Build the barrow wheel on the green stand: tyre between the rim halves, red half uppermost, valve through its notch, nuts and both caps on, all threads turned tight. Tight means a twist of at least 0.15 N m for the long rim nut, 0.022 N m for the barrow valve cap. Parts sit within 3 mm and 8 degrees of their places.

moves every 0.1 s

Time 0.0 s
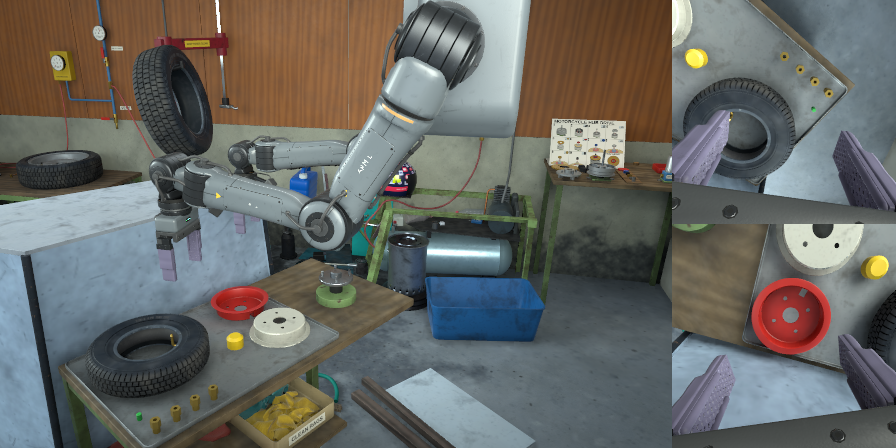C521 R433641613500600500473500404094e519578584 L414626508500600500473500404094e495583469

hold
R508501498500497500500 L500508500501502502500
R519503494500491500500 L499520501502506504500
R534506489500484500500 L500534501502512507500
R544507486500479500500 L501544502504516510500
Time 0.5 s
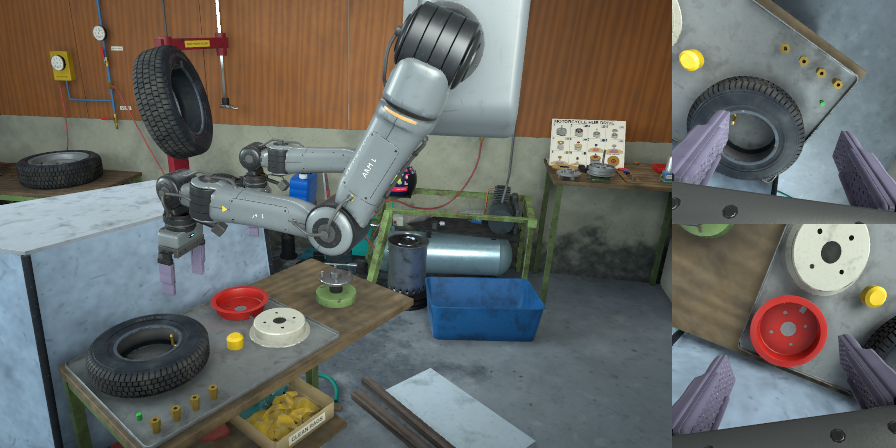C521 R443643609500600500490500400094e527584582 L413637508492600503460500408094e498585467

R551508484500476500500 L510547504505520510500
R553508484500475500500 L523544508505524508500
R553508484500475499500 L536532511503525505500
R552508484500475499500 L546518513501524502500
R552508484500476500500 L550507514499522499500
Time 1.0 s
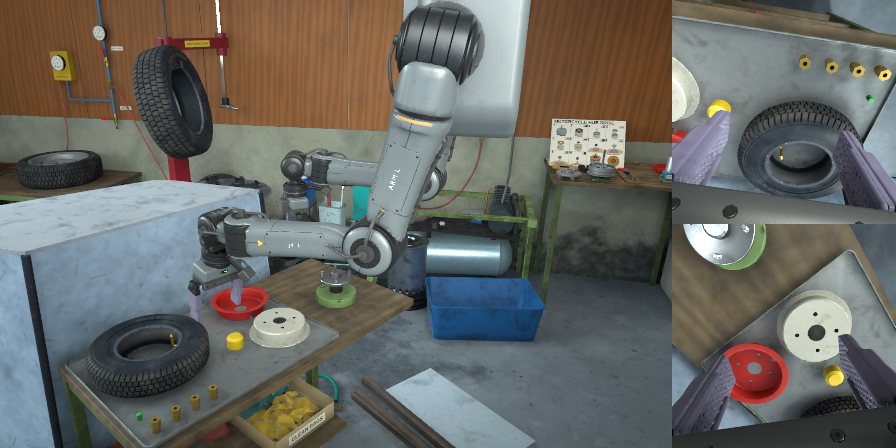C521 R472647600500600500537501407094e554594571 L431654513487598514425500434094e514592461

R552508484500476500500 L552502513498521498500
R552508484500475499500 L553500513497521498500
R552508484500475499500 L553501512497521498500
R552508484500476500500 L553501513496521498500
R552508484500476500500 L552501512496520498500
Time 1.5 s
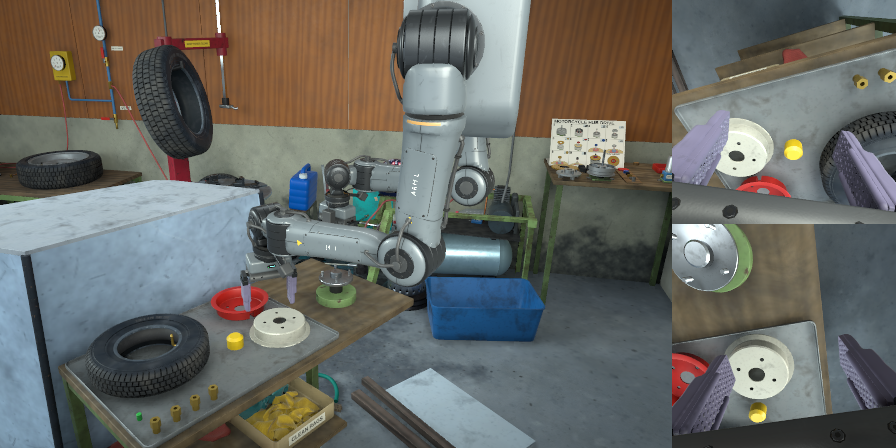C521 R502651591499600501576501435094e581593558 L461655520496599511405499469094e529595457

R551508484500475499500 L552500513497520498500
R550507484499476499500 L552500513496521499500
R542506487499480500500 L552500513496521500500
R530505490500486500500 L551500512496520499500
R517503494500492500500 L551500512496520499500
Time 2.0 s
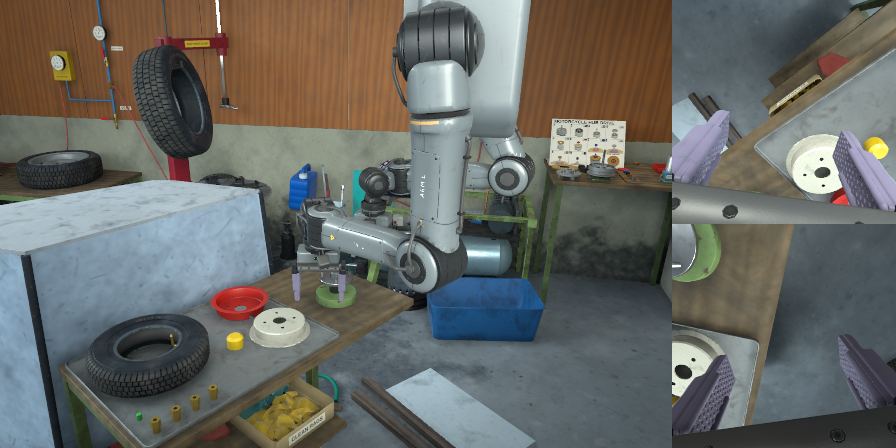C521 R524654583500600500594500467094e603586554 L490654527500600504400500508094e537595450

R506501498500497500500 L549500513497520500500
R500500499 L542501510497517500500
L530500507498512500500
L517500504499507500500
L506500501
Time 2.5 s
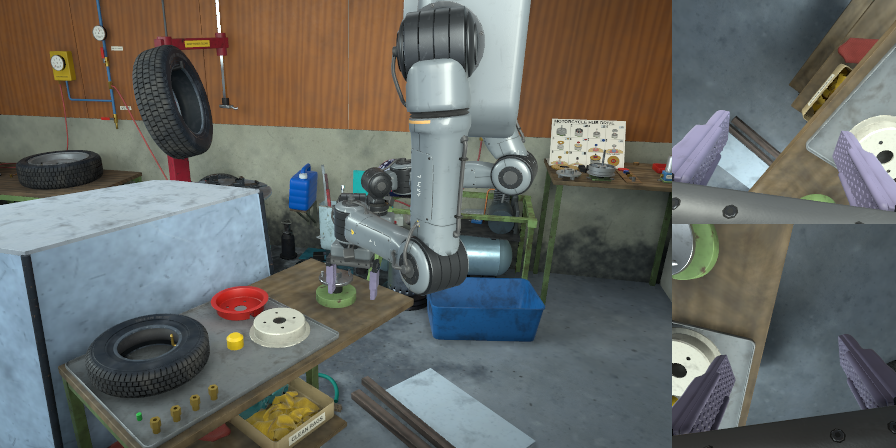C521 R524654583500600500595500468094e605585554 L507655531500600500405500532094e537595448

hold
hold
hold
R500503500e498503498 L500503500
R500510500e499510498 L500510500e500510500
R500516500e499517498 L500516500e500517500
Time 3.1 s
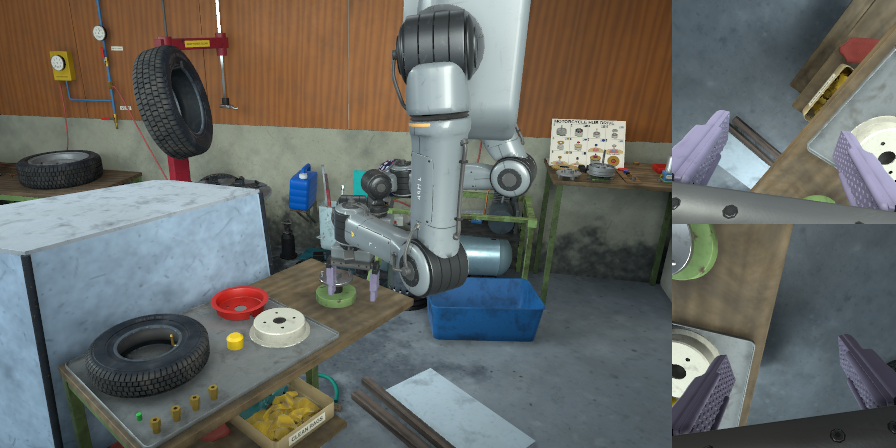C521 R524656583500600500595500468094e605587554 L507657531500600500405500532094e537597448

R501518500e499519498 L500518500e500519501
R500516500e499516498 L500515500e500516501
R500509500e500509499 L500509500e500509500
Re500502500
hold
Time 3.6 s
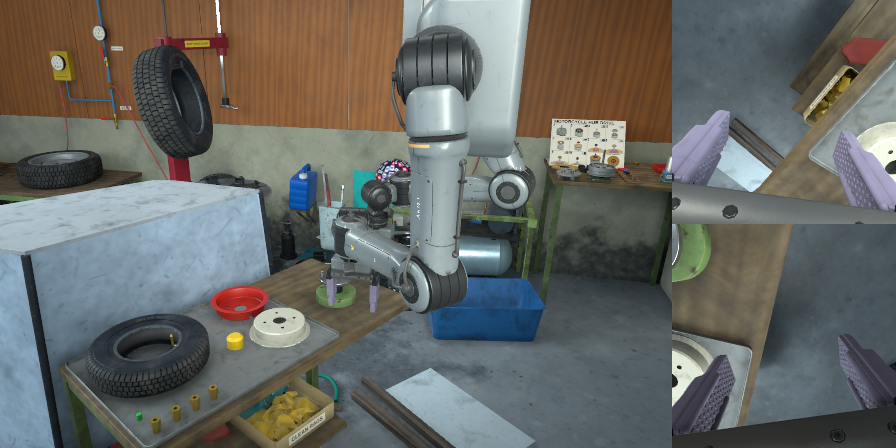C521 R524663583500600500595500468094e604594553 L507663531500600500405500532094e537604448

hold
hold
hold
B504499497
B512496489
